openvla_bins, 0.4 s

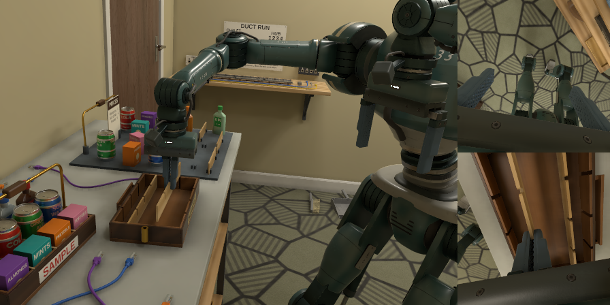R -134 70 933, -7 94 34, -99 -9 4, 3. L 262 -1 655, -6 93 35, -50 -33 80, 110. Base. Camera 1304, 6 -93 -35

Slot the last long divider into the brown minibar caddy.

128 130 130 123 126 128 0 128 128 128 128 128 128 255 128 128 128
